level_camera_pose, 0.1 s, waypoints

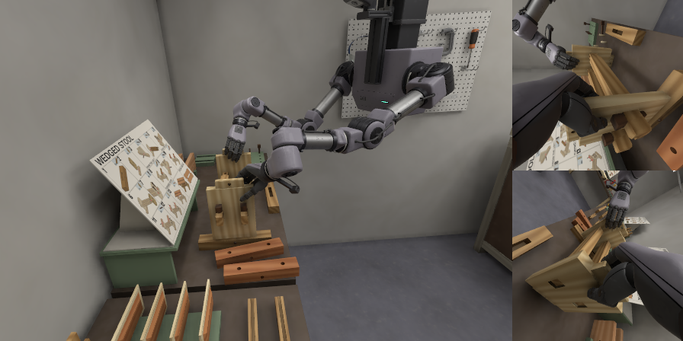R -113 415 1089, -35 93 -12, 12 -9 -99, 18, tips 15 28 125, 22 61 126, 5 62 125, -12 62 121, -30 57 109. L -63 424 769, -71 71 -2, 3 0 -100, 18, tips 15 -30 124, 22 -62 125, 5 -63 125, -12 -63 121, -31 -60 109. Base. Camera 1416, -2 40 91, 100 5 0
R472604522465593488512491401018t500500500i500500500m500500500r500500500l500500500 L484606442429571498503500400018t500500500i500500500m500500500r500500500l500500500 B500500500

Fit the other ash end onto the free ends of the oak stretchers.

R472603521466593488510491401003t504533487i498480492m500492497r499498499l500499500 L484606442429571497505501400003t506469488i499517494m500510497r501508497l498501500
